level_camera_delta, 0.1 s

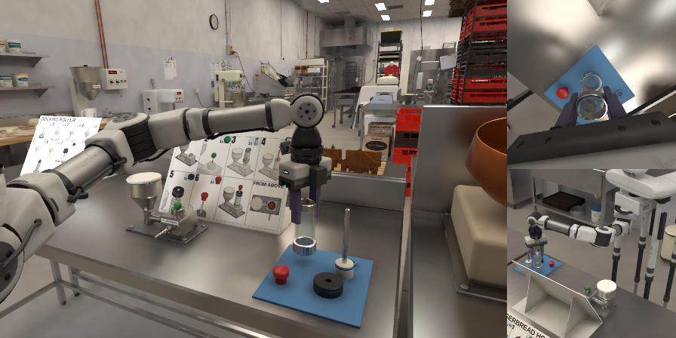R 104 283 641, 0 100 0, 80 0 60, 44. Camera 405, -1 27 96, 100 3 0

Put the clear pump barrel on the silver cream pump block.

R500489500500500500494
